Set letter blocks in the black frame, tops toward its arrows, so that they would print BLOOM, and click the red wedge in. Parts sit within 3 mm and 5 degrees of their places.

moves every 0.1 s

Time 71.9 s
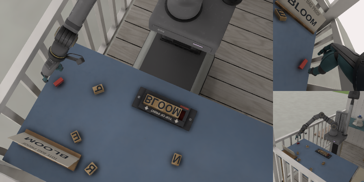C572 R424798367494599508425501434037t513505605i513573605m505537562e494715432

R501533498
R501536498
R500535499t500502500i500497500
R500530499t500504500i500495500
R500524499t500504500
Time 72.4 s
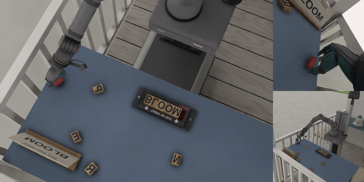C572 R424812367494599508425501434033t513508605i513569605m505537562e491721428

R500517499t500504500i500495500
R500511499t500504500i500495500
R500507500t500504500i500495500
Rt500504500i500495500
Rt500504500i500495500
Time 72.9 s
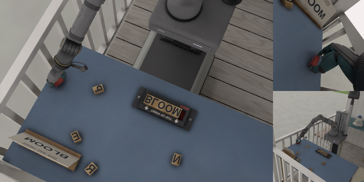C572 R424816367494599508425500434025t513513605i513563606m505536562e490723426

Rt500504500i500497500
Ri500496499
Rt500507499i501492499m501500498
Rt500511498i501489498m501500497
hold
R500500499t501512498i501488498m500500497
R500498499m500500497
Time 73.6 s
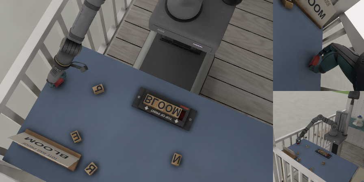C572 R424816367494599508425500434023t513514604i513562605m506537559e490723426

R500492499
R500484499m500500497
R504480496
R513480490500499500500
R527483480499498499500m500500498
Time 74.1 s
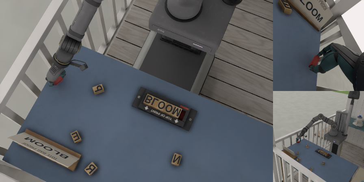C572 R425809366493599508425500434023t513514604i513562606m506537555e492719427

R543484471499496498500e520473484
R556484465499495497500e525469479
R566484462499495497500e530468477
R572485463499494497500m500501499
R576487465500494497500
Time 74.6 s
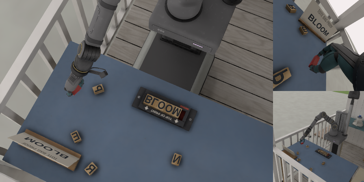C572 R444803354496600506429501430023t513514604i513562606m506537554e502707420

R578489468500493497500
R580491471500493497500
R581493474500493497500
R582494477501493497500
R583496479501492497500
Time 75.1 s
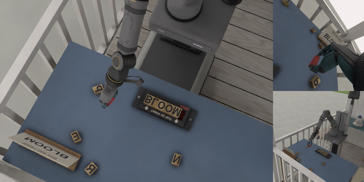C572 R481798340499600505436504423023t513514604i513562606m506538553e516697414

R584498481502492498500
R584502483502491499500
R584505485503491500500
R584509487503490501500
R584513489504490501500
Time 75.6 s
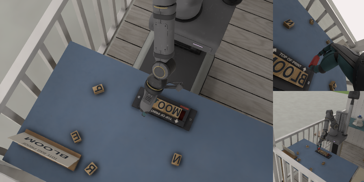C572 R516798333499600508447507416023t513514604i513562606m506538553e527694408

R579516492504491501500
R569518495504492501500
R554518498503493501500
R537517499502495501500
R523513500501497501500
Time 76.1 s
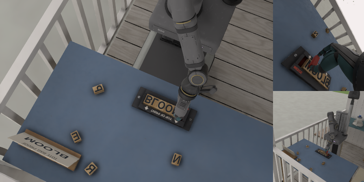C572 R543804331496599513457510410023t513514604i513562606m506538553e532698399

R512509500
R506506500
hold
hold
hold
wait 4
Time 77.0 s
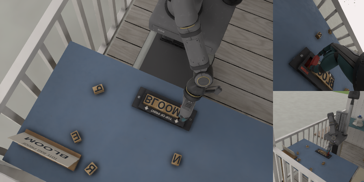C572 R546806331495599513457510410023t513514604i513562606m506538553e532699397

R498509499503499499500
R498517498505499498500
R498520497505499498500
R498516497
R498509497
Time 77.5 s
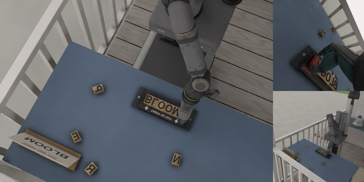C572 R546811331497598518459515410023t513514604i513562606m506538553e531703393

R498505496499500501500
R499504498494500503500
R501504501490500505500
R501505504488500505500
R502504504490500504500
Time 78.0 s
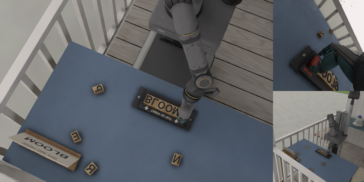C572 R546813331492599508458504409024t513513604i513561606m506538553e533703392

R501504503493500503500
hold
hold
hold
hold
Rt500506499i501494499
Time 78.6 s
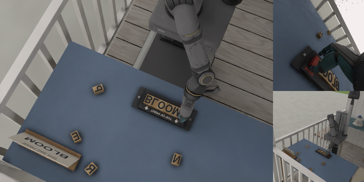C572 R546813331489599503458498409024t513513604i513561606m506538553e534703392

Rt500499500i500499500
Ri500501500
Rt500498500i500501500
Rt500498500i500502500
Rt500497500i500503500
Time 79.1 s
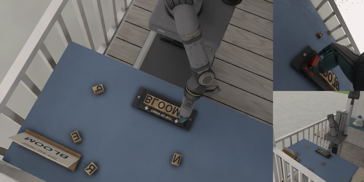C572 R546813331489599503458499409027t513511604i513563606m506538553e534703392

Rt500495500i500508500m500499504
Rt500497500i500507500m500499506
Rt500499500i500504500m500499506
Rm500500505
R499501500499500496500m500500504
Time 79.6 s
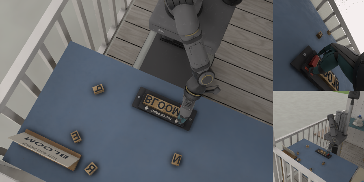C572 R546813331489599503458499409033t513508604i513570606m506536560e534703392

R498499500496500490500
R496497501493500484500
R496496501492500480500
R496497502492500479500
R496497502492500479500
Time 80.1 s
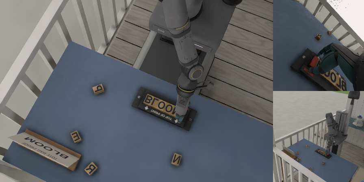C572 R546812331513599494458500409033t513508604i513570606m506536562e527701397

R496498502491500479500
R496497502491500479500
R497498501491500479500
R497499500491500479500
R498502504491500479500
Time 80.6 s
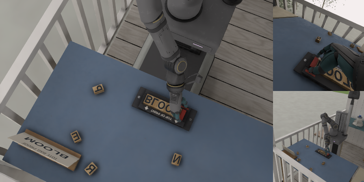C572 R546810332538591483458501409033t513508604i513570606m506536562e509708405

R500503511491500479500
R503503518492500483500
R506502523e470529532
R506502520
R504505513
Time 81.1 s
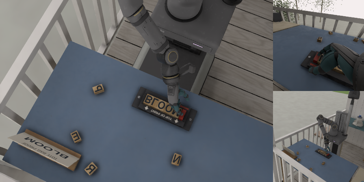C572 R547810339556579474458500409033t513508604i513570606m506536562e492722418

R502508505
R500510501
R500512500
R500514500
R501516500502500499500i498500499
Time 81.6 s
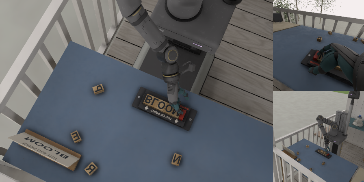C572 R547812340555579472457498410033t513508604i515571606m506536562e491725419

R502517499i498500500
Ri497499500
R502515499
R503514499i495498500
Ri494497501
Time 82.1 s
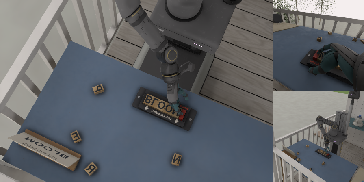C572 R547812340555578471457496410034t513508604i518573605m506536562e490727420

Ri493496501
Ri492496501
R503513499i492495500
R503507499i492495500
R502502499i492494500
R502498499i492494500
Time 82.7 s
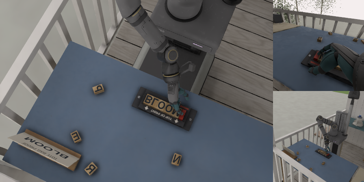C572 R548812340555578471458497410034t513508604i514573606m506536562e490726420

R500496498i492493499
R496497489i494493499
R493499479
R492503474i500501500
R493506478i501503500
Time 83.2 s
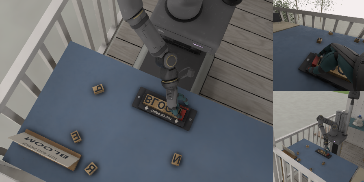C572 R546810334556579474458501409031t513508604i511567606m506536562e493722416

R496510487i502503500
R498512494t500503500i502496500
R499512498t500505500
R500509499t500505500
Rt500505500i500494500
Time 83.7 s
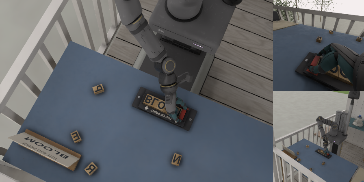C572 R545814332556579475458501409027t513512605i513565606m506536562e492726413

Rt500504500
R499502500t500504500i500499500
Rt500502500i500496499
Rt500506499i501492498m500500499
Rt500510498i501487497m500500497
R500501500
R500500500i501488498m500500497
Rm500500497
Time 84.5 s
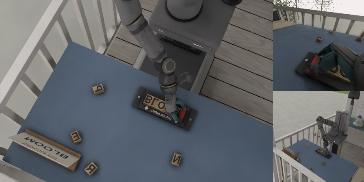C572 R545814332556579474458501409022t513515604i513563605m506536558e492726413

R499499500
Rm500500497
hold
hold
Rm500500498
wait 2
R499501500t501505499i501494499
Rt500501500i500499500m500500501
R499498500t500499500i500501500
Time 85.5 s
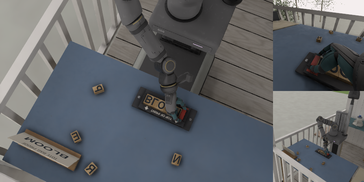C572 R545814332556579475458501409023t513515604i512563605m506537554e492726413

R500494500t500498500i500502500
R500489499t500498500i500502500
R499485499t500497500i500502500
R494481495500500501500t500492500i500508500m500500503
R487477491501500502500t500493500i500507500m500500505
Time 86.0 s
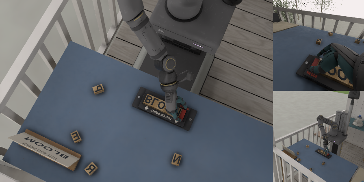C572 R545809332556579475458501409029t512510604i512568606m506536555e494721415

R478469485502500504500t500495500m500500505
R470461485502500505500m500500505
R468454499
R472453518500500501500
R484462536499500498500
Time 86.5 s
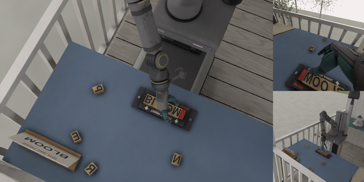C572 R534793330552582476457500410037t512505604i512573605m506536562e503705423

R496474543499500496500
R503486538499500495500
R505494529499500496500
R504499517
hold
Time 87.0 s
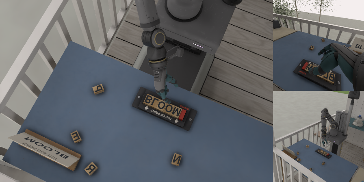C572 R534785344555579474457501410037t512505604i512573605m506536562e505702441

hold
hold
hold
hold
hold
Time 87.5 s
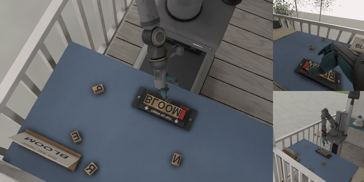C572 R534785345556579474457501410037t512505604i512573605m506536562e505702442

hold
hold
hold
hold
hold
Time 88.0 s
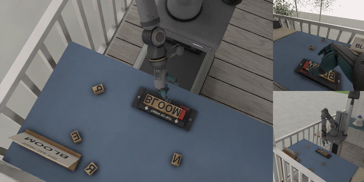C572 R534785345556579474457501410037t512505604i512573605m506536562e505702442

done
